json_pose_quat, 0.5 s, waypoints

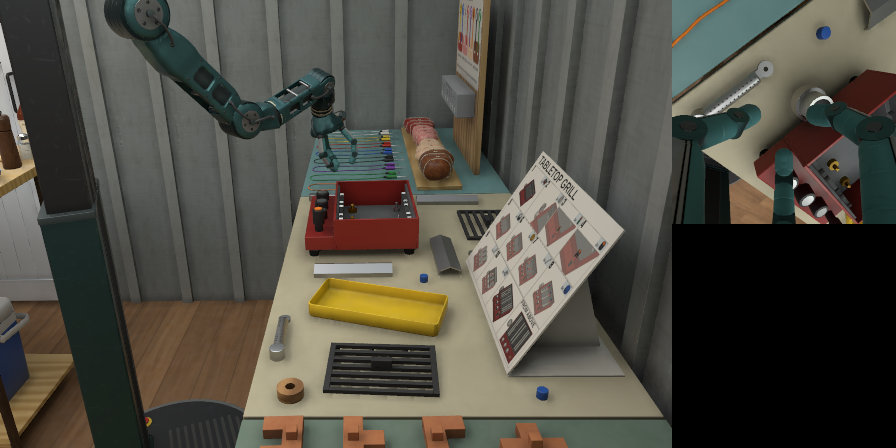R 579 201 124, 26 -25 -93, 8 -96 28, 48, tips 0 -33 152, 28 16 152, -28 16 152. Base. Camera 53 -1349 627, 29 88 -39, 95 -32 -3
{"arm": {"position": [0.579, 0.201, 0.124], "rotation": [0.133, 0.981, 0.059, 0.126], "gripper": 0.048, "thumb": [0.000, -0.033, 0.152], "index": [0.028, 0.016, 0.152], "middle": [-0.028, 0.016, 0.152]}, "base": [0.000, 0.000, 0.000]}

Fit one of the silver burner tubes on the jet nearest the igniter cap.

{"arm": {"position": [0.561, 0.230, 0.064], "rotation": [0.003, 0.979, -0.203, 0.004], "thumb": [0.000, -0.032, 0.152], "index": [0.028, 0.017, 0.153], "middle": [-0.028, 0.016, 0.153]}}
